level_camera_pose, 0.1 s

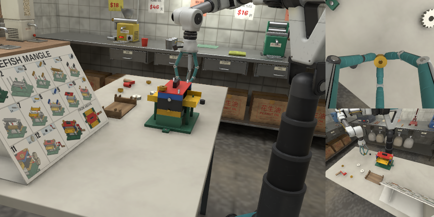R 127 333 1293, 0 100 1, -9 -1 100, 21, tips 0 -15 199, 15 9 199, -16 10 199. Base. Camera 413, 2 34 94, 100 -6 0
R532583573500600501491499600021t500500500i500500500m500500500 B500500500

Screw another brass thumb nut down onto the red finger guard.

R531574562501600500437500577007t500520493i474484488m526484488
